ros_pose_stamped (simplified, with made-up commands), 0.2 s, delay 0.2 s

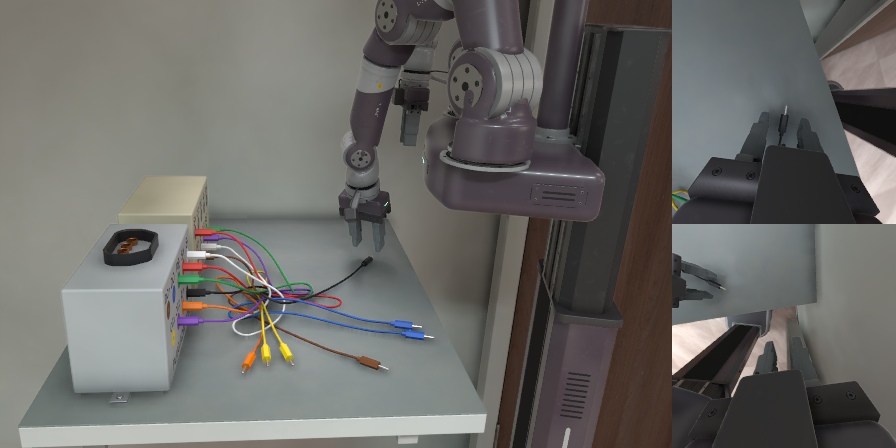R 198 -311 233, 4 2 -100, 30 -96 -1, 25. L 255 -109 50, -9 -30 -95, -95 31 0, 42. Base. Camera 131 1083 524, 15 -93 -34, -98 -17 4
right_pose: {position: {x: 0.1978, y: -0.3113, z: 0.2329}, orientation: {x: -0.989, y: -0.149, z: -0.020, w: 0.006}}
right_gripper: {position: 0.0249}
left_pose: {position: {x: 0.2555, y: -0.1095, z: 0.0502}, orientation: {x: 0.580, y: -0.798, z: 0.096, w: 0.128}}
left_gripper: {position: 0.0418}
base: {forward: 0.0000, left: 0.0000, turn_left: 0.000}

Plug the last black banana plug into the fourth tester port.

right_pose: {position: {x: 0.1979, y: -0.3113, z: 0.2329}, orientation: {x: -0.989, y: -0.149, z: -0.020, w: 0.006}}
left_pose: {position: {x: 0.2573, y: -0.1001, z: 0.0443}, orientation: {x: 0.584, y: -0.796, z: 0.095, w: 0.128}}
left_gripper: {position: 0.0248}
base: {forward: 0.0002, left: 0.0001, turn_left: 0.000}
